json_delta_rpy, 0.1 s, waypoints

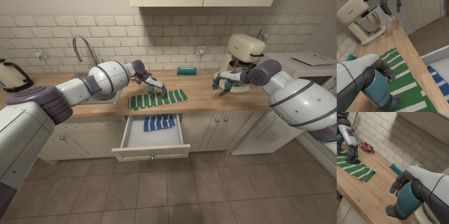R 753 -366 1052, 25 7 -97, 93 26 26, 36, tips 21 29 154, 30 86 155, 5 86 155. L 872 15 934, 0 1 -100, -20 98 1, 51, tips 21 -23 153, 30 -94 155, 6 -94 154. Base. Head -5 45. Camera 196 -7 1447, 70 -6 -71, -9 -100 0

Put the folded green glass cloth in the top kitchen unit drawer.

{"right": {"position": {"x": -0.1, "y": 0.0, "z": 0.3}, "rotation": {"roll": 0.4, "pitch": 0.0, "yaw": 0.3}, "thumb": {"thumb_x": -0.1, "thumb_y": 0.2, "thumb_z": 0.0}, "middle": {"middle_x": 0.0, "middle_y": 0.2, "middle_z": 0.1}}, "left": {"position": {"x": -0.2, "y": -0.8, "z": -4.0}, "thumb": {"thumb_x": 0.1, "thumb_y": 0.3, "thumb_z": 0.0}, "index": {"index_x": -0.1, "index_y": -0.2, "index_z": 0.0}}, "base": {"forward": -0.2, "left": 0.0, "turn_left": 0.0}}
